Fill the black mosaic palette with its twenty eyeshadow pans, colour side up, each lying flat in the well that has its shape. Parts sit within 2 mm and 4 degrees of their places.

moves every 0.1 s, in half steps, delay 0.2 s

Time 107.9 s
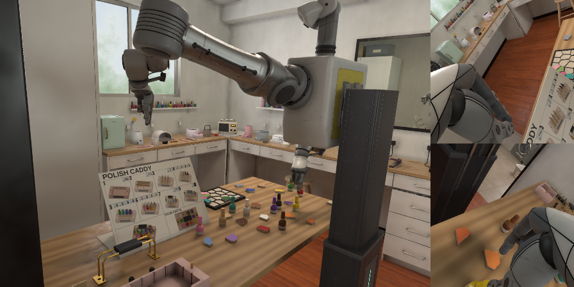C511 R607615579498600498457498410025t514522634i517580636m507547581r489544572e652501646 L439534518500600503507503400000t517459633i520446635m507453574r489456565e472474410

R483500610499486498500e481472503 Li500497500
R477500608501486497500e486486503 Li500497500
R474500607501488497500e492502502 Li500497500
R476502606501490497500e492514502 Li500497500
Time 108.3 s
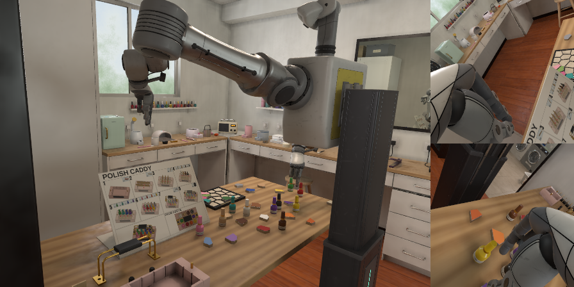C511 R607615601498600497467497406025t514522634i517580636m507547581r489544572e652492646 L438535518500600503507503400000t517459633i520446635m507453574r489456565e472474410

R476502606502490499500e496522502 Li500497500
R475508605502490499500e490534503 Li500497500e495508503
R476520602502490499500 Li500497500
R479538591500492500500 Li500498500
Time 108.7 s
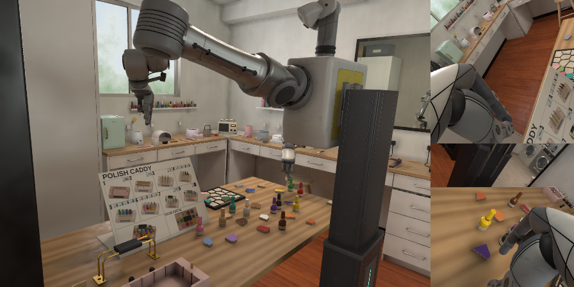C511 R603615625499600497475497403025t514522634i517580636m507547581r489544572e652494646 L439534518500600503507503400000t517459633i520446635m507453574r489456565e472474410

R483558573500492500500
R486566549503494501500
R493562524504496500500 Li499497500
R499544507 Li499497500
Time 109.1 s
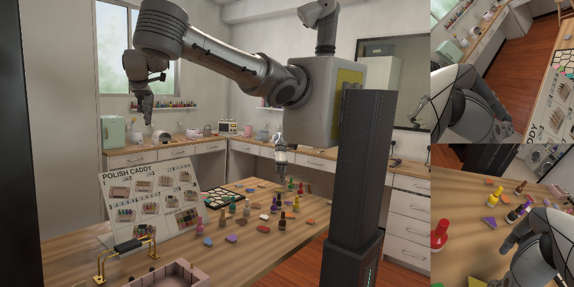C511 R599625643499600496481496402026t514522634i517580636m507547581r489544572e644505647 L439535518500600503507503400000t517459633i520446635m507453574r489456565e472474410

R502518499 Li500497500
Li500497500
Li500497500
Li500497500
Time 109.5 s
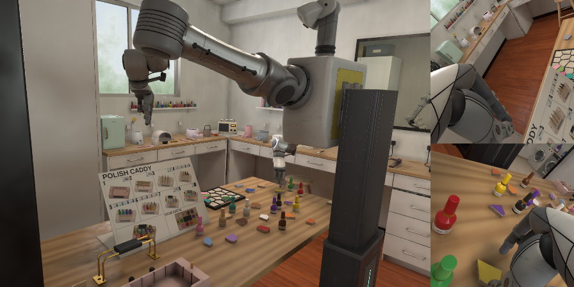C511 R598633646500600497482497402026t514522634i517580636m507547581r489544572e640514647 L439534518500600503507503400000t517459633i520446635m507453574r489456565e472474410

Li500497500
Li500497500
R499500498 Li500497500
Li500497500
Li500497500
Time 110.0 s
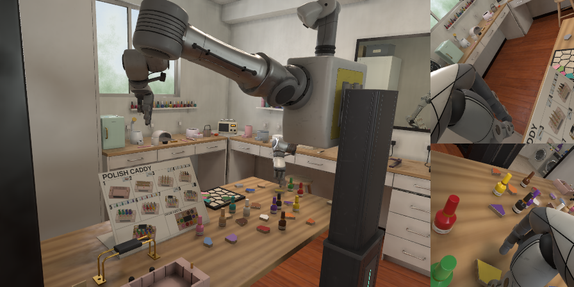C511 R598633645500600498482498402026t514522634i517580636m507547581r489544572e640513647 L439535518500600503507503400000t517459633i520446635m507453574r489456565e472474410

Li500497500
Li500497500
R502500499 Li500497500
R501510497 Li500497500
R499522498 Li500497500
R499530498 Li500497500
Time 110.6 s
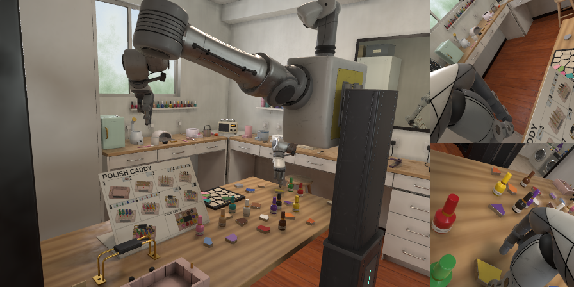C511 R598633645500600498482498402026t514522634i517580636m507547581r489544572e639514647 L439534518500600503507503400000t517459633i520446635m507453574r489456565e472474410

R500532500 Li500497500
R502530499 Li499497500
R502522499 Li499498500
R501512497
